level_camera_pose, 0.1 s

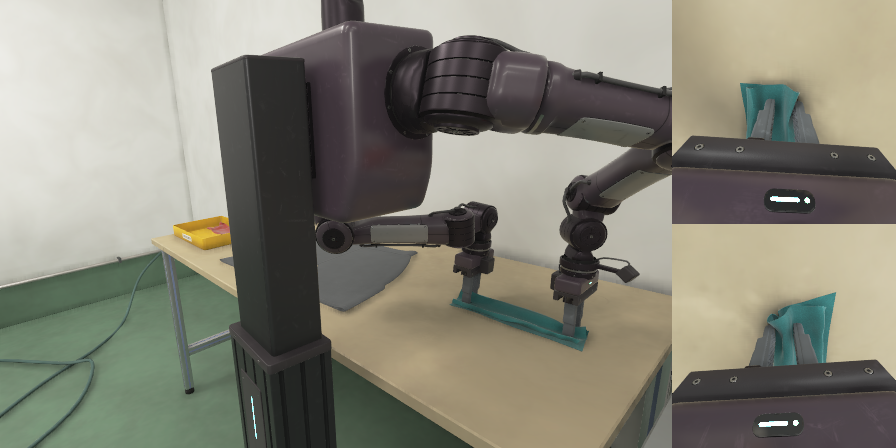R 475 442 769, -2 100 -1, -75 -3 -66, 22. L 317 441 945, -7 100 4, 74 2 68, 22. Base. Camera 455, -1 24 97, 100 5 0
R619610442498600499425497434022 L579610486493600504574502568022 B500500500

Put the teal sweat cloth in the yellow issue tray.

R618611442497600498425497434016 L579611486493600504574503568016
